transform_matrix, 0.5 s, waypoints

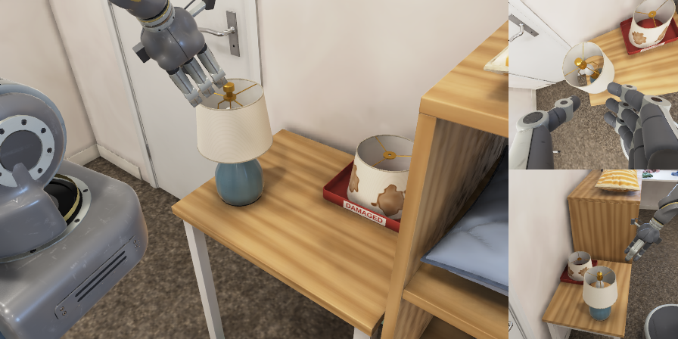R 511 113 424, 53 14 -84, -36 -86 -37, 45, tips 0 -35 176, 30 32 178, 0 33 178, -30 33 178. Camera -105 -438 786, 66 46 -59, 53 -85 -7
matrix: 0.767 -0.362 0.530 0.511 -0.498 -0.857 0.135 0.113 0.405 -0.367 -0.837 0.424; gripper: 0.045; thumb: 0.000 -0.035 0.176; index: 0.030 0.032 0.178; middle: 0.000 0.033 0.178; ring: -0.030 0.033 0.178

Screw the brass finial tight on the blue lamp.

done
